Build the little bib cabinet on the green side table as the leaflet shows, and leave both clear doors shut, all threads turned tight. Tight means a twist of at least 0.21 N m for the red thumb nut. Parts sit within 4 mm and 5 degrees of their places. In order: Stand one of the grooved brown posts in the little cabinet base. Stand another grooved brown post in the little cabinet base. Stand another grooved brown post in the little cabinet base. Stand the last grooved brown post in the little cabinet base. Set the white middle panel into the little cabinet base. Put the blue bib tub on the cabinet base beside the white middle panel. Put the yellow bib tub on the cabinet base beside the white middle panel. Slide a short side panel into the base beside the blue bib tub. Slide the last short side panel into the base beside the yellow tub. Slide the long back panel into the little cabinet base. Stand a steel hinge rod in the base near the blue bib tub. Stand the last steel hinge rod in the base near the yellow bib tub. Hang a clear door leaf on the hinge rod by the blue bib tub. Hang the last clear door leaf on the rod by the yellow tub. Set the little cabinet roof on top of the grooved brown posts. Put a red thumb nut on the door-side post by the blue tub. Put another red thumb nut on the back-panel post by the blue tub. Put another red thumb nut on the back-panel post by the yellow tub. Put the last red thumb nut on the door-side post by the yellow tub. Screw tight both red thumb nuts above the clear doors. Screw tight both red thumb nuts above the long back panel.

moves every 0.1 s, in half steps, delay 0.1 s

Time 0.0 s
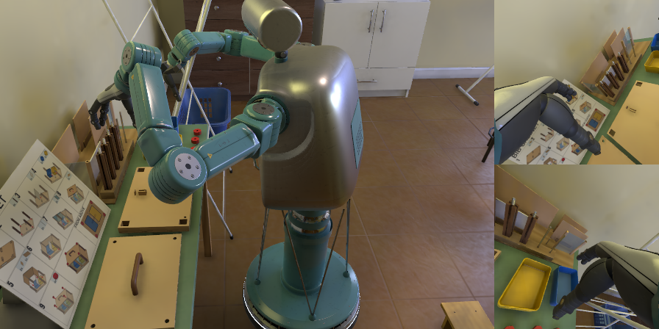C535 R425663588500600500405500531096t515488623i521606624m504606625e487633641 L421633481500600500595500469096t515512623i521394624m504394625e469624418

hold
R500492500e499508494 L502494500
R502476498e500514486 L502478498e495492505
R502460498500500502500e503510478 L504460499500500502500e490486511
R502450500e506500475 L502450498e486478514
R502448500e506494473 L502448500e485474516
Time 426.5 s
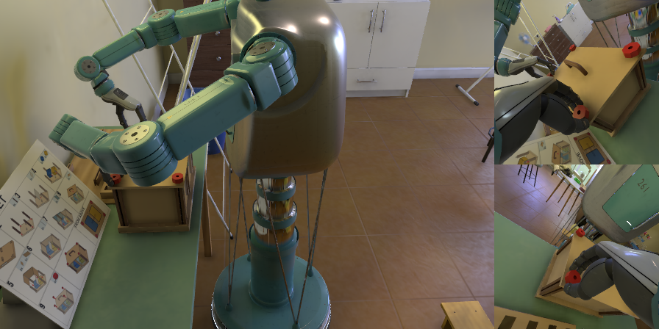C535 R409668542500600500597500474027t515526624i524566625m507568625e435602587 L413668475500600500475500403025t515473624i524433626m507432625e457605409

R500500502500594500500t501512497i499493499m499493498e525504587 L500500502500584500500t500493498i500506498m500503499e453496568
R498500502500604500500 L502500502500592500500t500492498m500504499
R498500502500606500500i499493498m500492497 L500500502500594500500t500490498i499506499m500504499
R498500502498608500500e546492594 L500500502498596500500t500488497m500504499
R498500502498604500500 L500500502498592500500t500487497i499506499m500505499
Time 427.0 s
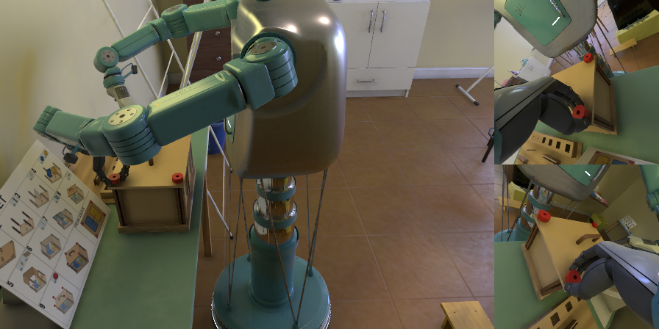C535 R409668542500600501539501408024t515528624i524565625m506568625e444602611 L413668475500600500413500452024t516473624i524434625m506433625e446604429

R497500504500596502500 L500500502498586500500
R497500504500582502500 L500500502500582500500t499487497e481486558
R498500502498550502500 L500500502500586500500
R498500502498520500500t500507499i499495499m500495499 L500500500498584502500t499491498i499504499m500503499
R497498504500506500500t500502500i500499500m500499500 L500500502498556502500t500497500i500501500m500501500
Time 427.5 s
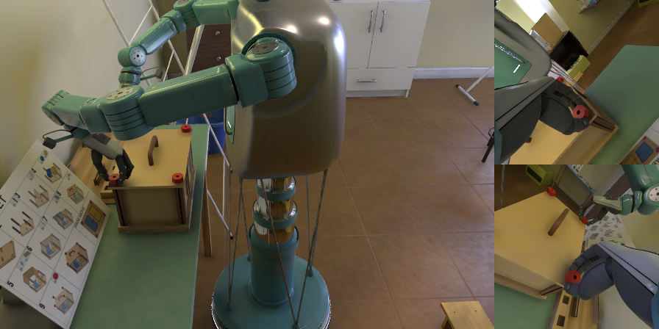C535 R409668542500600500483500401024t516527624i524565625m506567625e450599621 L413668475500600500402500519023t516473624i524435625m507434625e442602442

R497500504500504500500t500499500i500501500m500501500 L500500502500524500500t500501500i500499500m500499500
R498500502i500501500m500501500 L500500500500508500500t500501500i500499500m500499500
R498500502502494500500t500498500i500502500m500502500 L500500500500494500500t499502500i500498500m500498500
R497500504502464500500t500498500i500502500m500502500 L500500500500462500500t499502500i500497500m500497500
R498502502500432500500t500494500i499507499m500506499 L500500500500430500500t499506500i500493500m500494500e506506473
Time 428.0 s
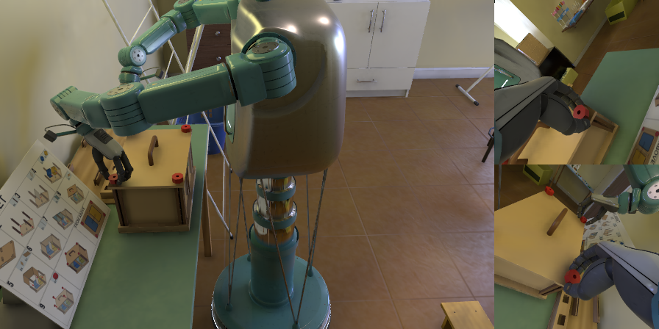C535 R408668543500600501491501400030t516525624i525570626m507571626e450599620 L413668475500600500403500526029t516476625i524432626m507431625e441602444

R498502498498412500500i499507499 L498502500500414500500i500493500m500494500
R501500496500406500500t500495500e462510433 L498500500500408500500
R502498498500406500500i500502500m500501500 L500500498500406500500i500498500
R500498500500406500500i500499500 L500500498500406500500e529508419
R500500500500406500500m500499500 L500500498500406500500
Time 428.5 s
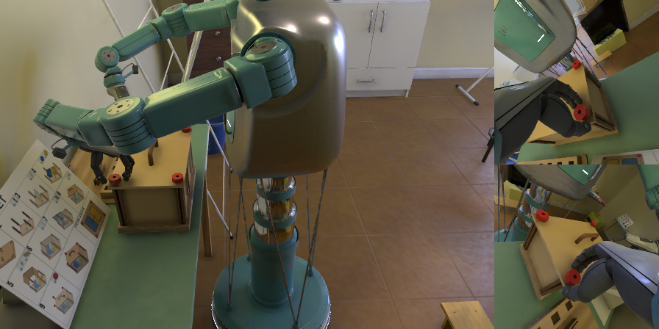C535 R409668542501600500561500420041t516519624i524576625m507576625e442602607 L413668475500600500411500454040t515481625i524425626m507425625e445604432

R498500500502404502500t500502500m500498500e469492410 L500500500500406500500t500498500i500503500m500502500
R500500500502404502500m500499500 L502500500500406500500t500495499
R500500500502410500500t500506499i500498500m500498499 L502500498502410500500t500498500e548496425
R500502500502440500500t499501500i500497500m500498500 L502500500502442500500
Rt500503500i500499500 L500498500502478500500
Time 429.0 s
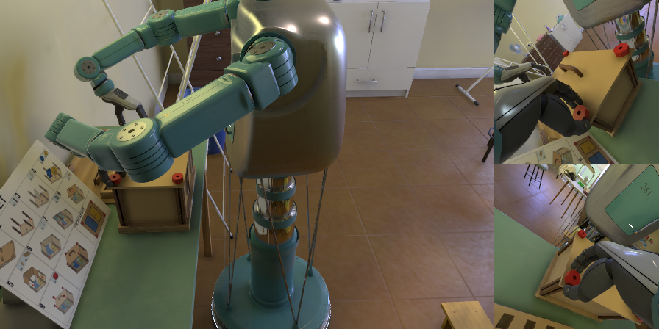C535 R409668542501600500600499494035t515523624i524573625m507573624e434601583 L413668475500600500477500403036t516478624i524428626m507427625e457604409

Rt500498501m500500501 L500500502500496500500
Rt500501500i500499500m500499500
Rt500498500m500500501
Rt500499500m500499500
hold
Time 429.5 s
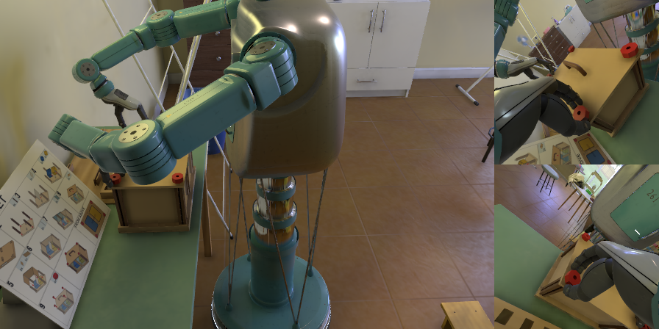C535 R408668542500600500600500495035t515522624i524572625m507572626e434601582 L413668475500600500478500402036t515479625i524428626m507427625e457604409

R500500500500506500500 L500500500500498500500
R500500498500516500500 L500500498500492500500
R500502498500520500500t500504500i500497500m500495500 L501500496500492500500t500495500i500506500m500505500
R500502500500516500500 L500500498500500500500
R498500500500510500500t500504500i500497500m500495500 Lt500495500i500506500m500505500
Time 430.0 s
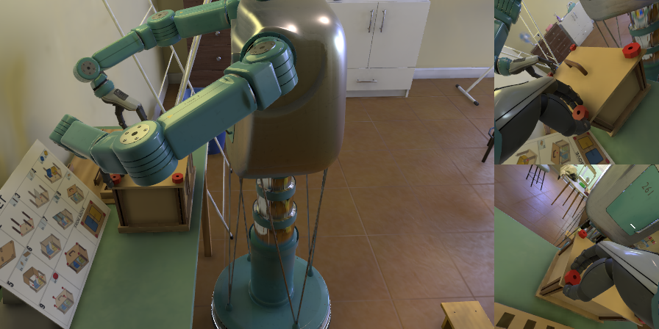C535 R408668542500600500599500484030t515524624i524570625m507568625e435602585 L413668475500600500482500402029t516475625i524432626m507431625e458604408

Rt500504500i500497500m500496500 L500500500500502500500t500499500i500502500m500501500
Ri500497500m500500499 Lt500495499i499503499m500502499
Rt500499500i500497500m500500499 Lt500492498i499504499m500503499
R500500500500520500500t500503499i499500500m500496499 L500502500500518500500t500494498i499503499m500502499
R500500500500560500500t500508498i499498499m500494498e510500554 L500500500500554500500t500494498m500502499
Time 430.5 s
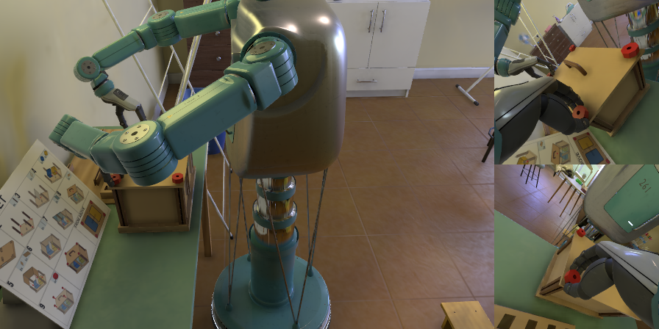C535 R408668542500600500598500481028t515526624i524568625m507569625e435602585 L413668475500600500479500402025t516473624i524434626m507432625e458604408

R500502502500592500500t500506499i500499500m500496499 L500500502500582500500t500493498i499504499m500503499
R499500504500606500500t501506499i500498499 L500500502500592500500t500492498i500505499m500504499
R500500502498608500500t502506499i500497499m499496499e541498601 L500500502500594500500t500491498e454492586
R500500500498608500500t502507499i499496499m499495499 L500500500498594500500t500490498i499506499m500505499
R500500500500604500500t503508498i499495499m500494498 L500498500498592500500t500489497i499506498
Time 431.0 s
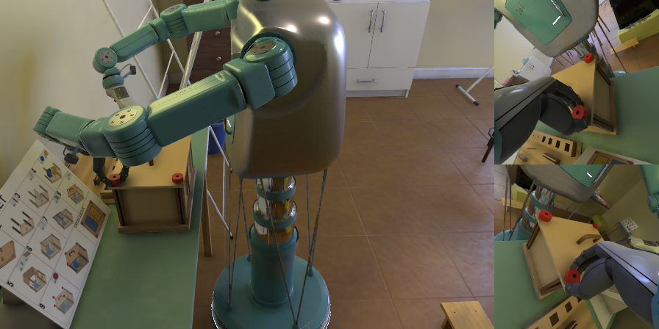C535 R408668542500600501550501413024t514528624i524568625m506567625e441603605 L413668475500600501418500443024t516472624i524435625m507433625e448605424

R500500500500598502500t502510497e540480571 L500500500498586500500t500488497i499507498m499506498
R500500500498586502500 L500500500500582500500
R502498500496554499500t501511497i499494499m499494498 L500500500500586502500e484484550
R500498498498520500500t501508498i500495499m499496499 L500500500498586502500t499491498i499505499m500504499
R500498498500506500500t500503500i500498500m500499500 L500498500498558500500t500497500i500501500m500501500
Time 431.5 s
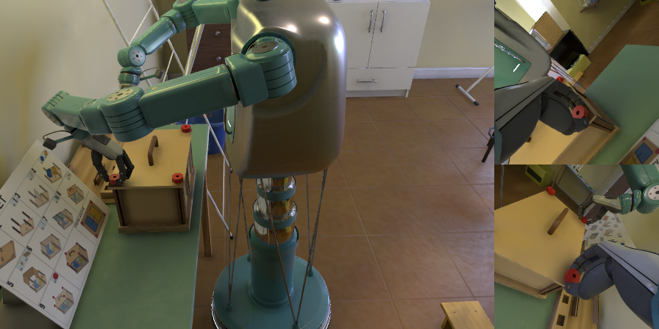C535 R408669542500600500482500402023t515528624i524567625m506565625e450598621 L413668475500600500403500526023t516472624i524435625m506434625e442601443

R500498498500504500500t500499500i500501500m501501500 L502498500500526500500t500501500i500499500m500499500
R500500500500504500500t500499500i500502500m501502500 L500500500500508500500t500501500i500498500m500498500
R500500500500496500500t500498500i500502500m500502500 L500500500500496500500t499501500i500498500m500498500
R500500502500466500500t500498500i500503500m500503500 L500500500500464500500t499502500i500497500m500497500
R500502500500434500500t500494500i500505500m500506500 L500500500500432500500t499506500i500493500m500494500
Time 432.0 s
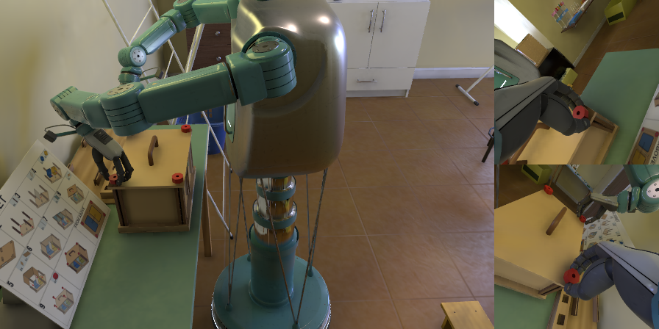C535 R408668542500600500490500401029t515526624i524570625m507568625e449599620 L413668475500600500404500527028t516475624i524433625m506431625e442602443

R500500498500414500500i500505500m500506500 L500502498500414500500t499506500i500493500e509508457
R500500498500406500500t500495500i500503500 L500502498500408500500
R500498498500406500500m500502500e457506423 L500500500500406500500
R500500498500406500500 L500500500500406500500m501499500
R500500500500406500500 L500498498500406500500
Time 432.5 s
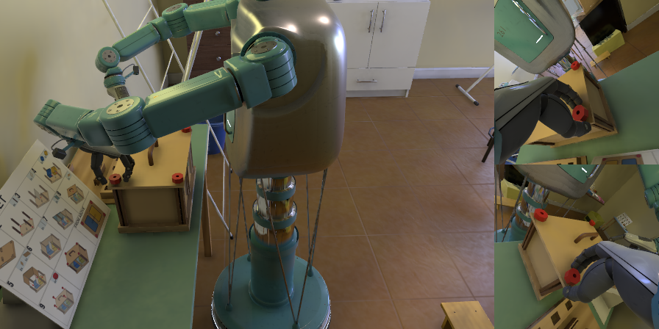C535 R408668542500600500559500419040t515520624i524575625m507574625e442602607 L413668475500600500411500455040t515481624i524426626m506426625e445604432

R500500500502406500500t500501500i500499500m500498500 L500500498500406500500t500498500i500502500m500502500e542504415
R500500500502404502500t501502500m500499500 L500500500500406500500t500496500m500502500
R500500502502408502500t501507500i500497500m500497500e478486420 L500500500502410500500t500499500m500501500
R498500502502436500500t500499500i500501500m499500500 L502500500502438500500t500499500m500501500
Rt500504500i500498500m500497500 L502498500502474500500
